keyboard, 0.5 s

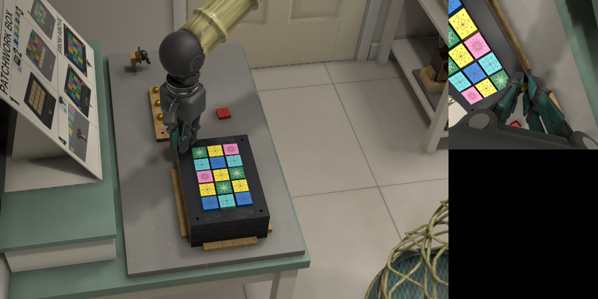R -53 1000 947, 0 100 0, -82 0 58, 11. Camera 1916, 3 74 68, 100 -3 0

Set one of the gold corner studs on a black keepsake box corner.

> z15
